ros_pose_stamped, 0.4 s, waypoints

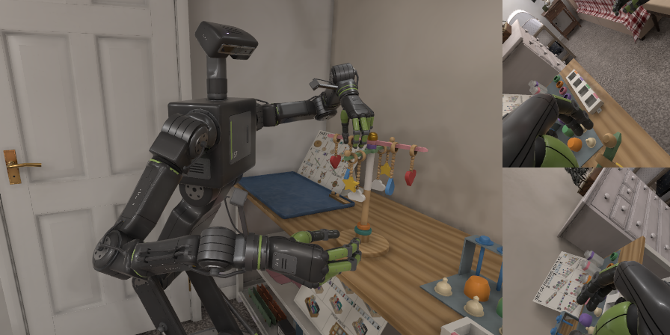R 461 -373 1100, 57 82 0, 82 -57 -8, 30, tips 15 24 125, 24 69 126, 6 69 125, -10 40 66, -22 39 59. L 423 90 1193, 4 -1 -100, -57 82 -3, 54, tips 15 -12 124, 24 -81 125, 6 -82 125, -10 -40 66, -21 -39 60. Base. Camera 510 -932 1383, -36 89 -27, 93 37 0
right_pose: {position: {x: 0.4611, y: -0.3725, z: 1.0998}, orientation: {x: -0.639, y: -0.302, z: -0.614, w: 0.352}}
right_gripper: {position: 0.0300}
right_thumb: {thumb_x: 0.0151, thumb_y: 0.0245, thumb_z: 0.1245}
right_index: {index_x: 0.0237, index_y: 0.0694, index_z: 0.1256}
right_middle: {middle_x: 0.0063, middle_y: 0.0694, middle_z: 0.1253}
right_ring: {ring_x: -0.0098, ring_y: 0.0401, ring_z: 0.0660}
right_little: {little_x: -0.0217, little_y: 0.0389, little_z: 0.0595}
left_pose: {position: {x: 0.4231, y: 0.0902, z: 1.1928}, orientation: {x: -0.297, y: 0.955, z: -0.009, w: 0.020}}
left_gripper: {position: 0.0544}
left_thumb: {thumb_x: 0.0152, thumb_y: -0.0119, thumb_z: 0.1243}
left_index: {index_x: 0.0241, index_y: -0.0810, index_z: 0.1255}
left_middle: {middle_x: 0.0060, middle_y: -0.0816, middle_z: 0.1253}
left_ring: {ring_x: -0.0097, ring_y: -0.0404, ring_z: 0.0661}
left_little: {little_x: -0.0209, little_y: -0.0388, little_z: 0.0596}
base: {forward: 0.0000, left: 0.0000, turn_left: 0.000}

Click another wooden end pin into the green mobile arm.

right_pose: {position: {x: 0.4610, y: -0.3724, z: 1.1000}, orientation: {x: -0.638, y: -0.302, z: -0.615, w: 0.352}}
right_gripper: {position: 0.0305}
right_thumb: {thumb_x: 0.0153, thumb_y: 0.0246, thumb_z: 0.1245}
right_index: {index_x: 0.0236, index_y: 0.0702, index_z: 0.1255}
right_middle: {middle_x: 0.0063, middle_y: 0.0689, middle_z: 0.1252}
right_ring: {ring_x: -0.0098, ring_y: 0.0403, ring_z: 0.0653}
right_little: {little_x: -0.0215, little_y: 0.0389, little_z: 0.0596}
left_pose: {position: {x: 0.4275, y: 0.0995, z: 1.1891}, orientation: {x: -0.518, y: 0.855, z: -0.002, w: 0.005}}
left_thumb: {thumb_x: 0.0154, thumb_y: -0.0117, thumb_z: 0.1244}
left_index: {index_x: 0.0241, index_y: -0.0811, index_z: 0.1255}
left_middle: {middle_x: 0.0060, middle_y: -0.0817, middle_z: 0.1253}
left_ring: {ring_x: -0.0098, ring_y: -0.0405, ring_z: 0.0653}
left_little: {little_x: -0.0207, little_y: -0.0389, little_z: 0.0598}
